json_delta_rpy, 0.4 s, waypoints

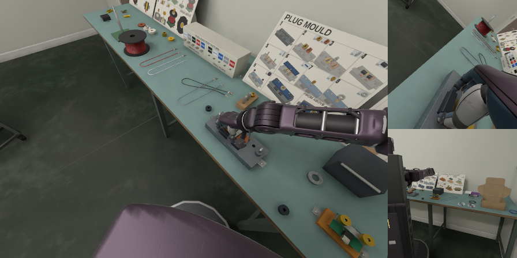R 420 39 42, 1 1 -100, 46 89 1, 24, tips 12 14 104, 12 63 105, 5 38 53, -9 35 48, -18 35 43. Base. Camera 115 26 499, 51 22 -83, 40 -92 0

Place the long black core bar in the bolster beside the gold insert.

{"arm": {"position": {"x": 0.3, "y": 0.0, "z": -0.3}, "rotation": {"roll": 0.1, "pitch": 0.0, "yaw": 0.0}, "grip": 0.39, "thumb": {"thumb_x": -0.2, "thumb_y": -5.7, "thumb_z": 0.1}, "index": {"index_x": -0.2, "index_y": 6.6, "index_z": 0.4}, "middle": {"middle_x": 0.0, "middle_y": -0.5, "middle_z": 1.0}, "ring": {"ring_x": -0.2, "ring_y": 0.2, "ring_z": -0.2}, "little": {"little_x": 0.5, "little_y": -0.8, "little_z": 0.5}}, "base": {"forward": 0.0, "left": 0.1, "turn_left": 0.0}}
